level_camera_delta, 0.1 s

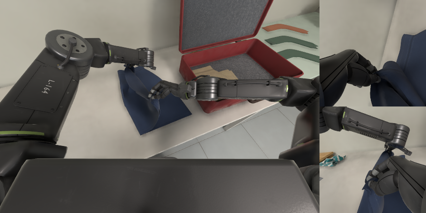R -29 370 252, -76 56 -33, -40 -1 91, 0, tips 11 40 100, 19 49 106, 3 49 106, -11 42 102, -23 42 92. L -181 460 549, -64 77 4, 19 21 -96, 0, tips 15 -34 105, 18 -47 106, 4 -45 106, -10 -39 103, -24 -40 92. Base. Head 0 60. Camera 1313, 0 87 50, 100 0 0

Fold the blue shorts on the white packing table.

R512513505499501498500t507527482i498476488m501487493r501500500l500500500 L508508503500500500500t505458472i497526487m500512493r500499500l500500500 B500500500 E500500
